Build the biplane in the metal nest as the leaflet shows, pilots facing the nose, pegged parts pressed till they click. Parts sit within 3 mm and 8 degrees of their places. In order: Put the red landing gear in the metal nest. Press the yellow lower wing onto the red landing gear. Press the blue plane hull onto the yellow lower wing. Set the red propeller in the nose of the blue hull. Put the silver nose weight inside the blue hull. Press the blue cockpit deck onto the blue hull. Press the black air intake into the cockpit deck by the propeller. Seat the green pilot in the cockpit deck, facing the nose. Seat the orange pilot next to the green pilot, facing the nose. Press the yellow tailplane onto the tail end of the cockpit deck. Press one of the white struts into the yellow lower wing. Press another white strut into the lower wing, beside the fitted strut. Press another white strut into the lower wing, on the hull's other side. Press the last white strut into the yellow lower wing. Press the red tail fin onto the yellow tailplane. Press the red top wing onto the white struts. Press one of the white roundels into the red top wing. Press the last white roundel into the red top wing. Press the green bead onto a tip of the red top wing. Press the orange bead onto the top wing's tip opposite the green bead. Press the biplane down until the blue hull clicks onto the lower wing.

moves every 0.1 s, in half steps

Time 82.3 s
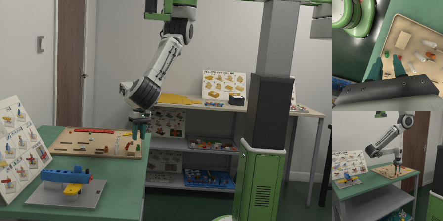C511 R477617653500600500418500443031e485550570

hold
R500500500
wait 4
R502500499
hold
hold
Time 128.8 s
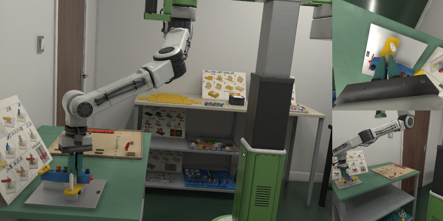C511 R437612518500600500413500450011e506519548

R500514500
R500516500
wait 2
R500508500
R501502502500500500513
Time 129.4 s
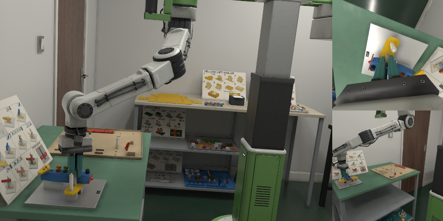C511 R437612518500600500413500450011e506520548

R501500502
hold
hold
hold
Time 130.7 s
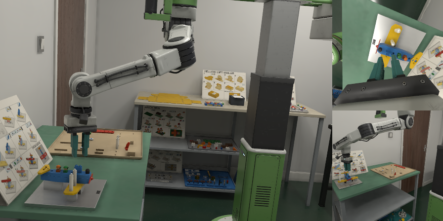C511 R438598531500600499413500450026e513510545

R515496627
R516508631502498499500e513500501
R516512631500498500500e503500500
R513512631500498500500
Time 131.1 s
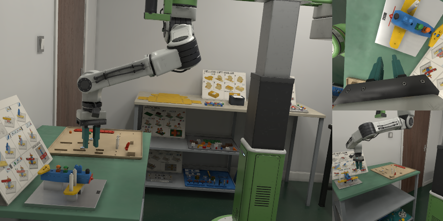C511 R442599559500600499414500448027e517509545

R513512631502498499500
R516512631502498499500
R516512631
R515512630500498500500
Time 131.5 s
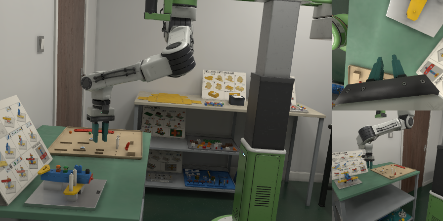C511 R445602586500600500415500447027e513515546

R515512630
R515512630503498500500
R515512630503498500500e436552527
R515510630500498500500
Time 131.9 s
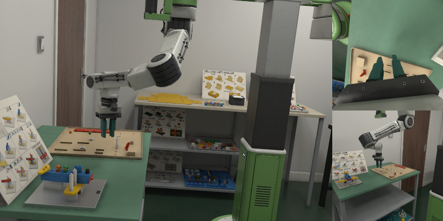C511 R448604613500600500416500446027e502525551

R515510630500498500500
R515512630
R514514628500498500500
R513518617
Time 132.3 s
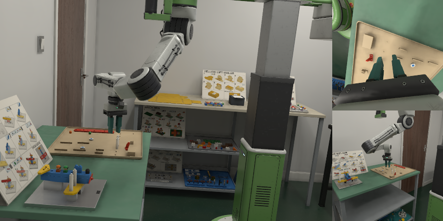C511 R451607641500600500417500445027e485540562

R512520602500498500500
R509522570
R505520538
R502512513
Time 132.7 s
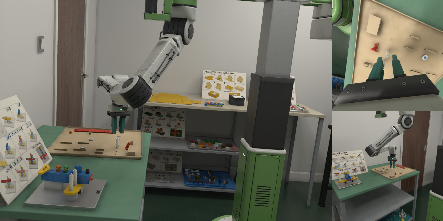C511 R452612653500600500417500444027e477549574

hold
hold
hold
R500512500
R500526500
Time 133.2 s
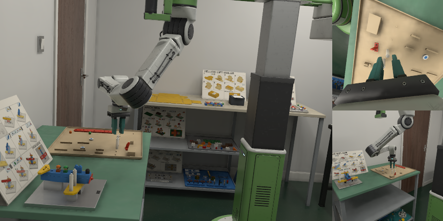C511 R452613653500600500417500444027e477550574

R500540500
R500546500
R500538500
R500524500502500499473
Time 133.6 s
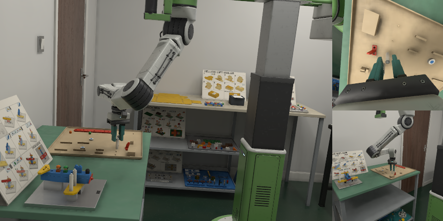C511 R452621653500600500417500444027e479552575

hold
R500502500
hold
hold
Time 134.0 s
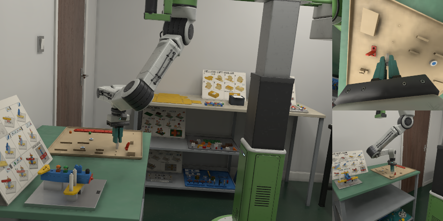C511 R452623653501600501417501444011e479552575

hold
R500498500
R500486500
R499472496
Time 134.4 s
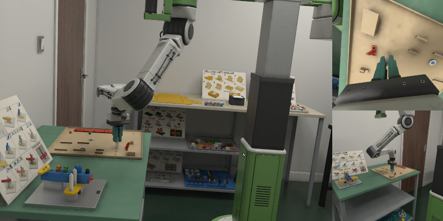C511 R452621653501600501417501444011e479552575

R497464468
R492462434
R488468402500502500500
R484478383e560432427
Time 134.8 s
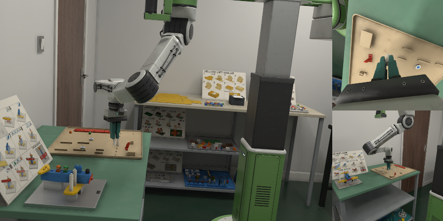C511 R450614638500600500417500445011e483543565

R485484373500502500500
R483486371500502500500
R483488371500502500500
R483488371500502500500
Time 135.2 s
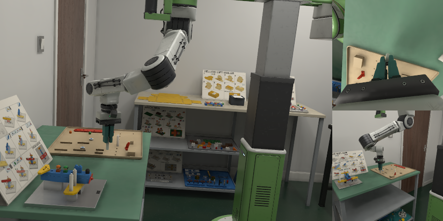C511 R447611611500600501416501446011e497528553

R483488371
R482486372498502501500
R482486372
R483488371500504500500
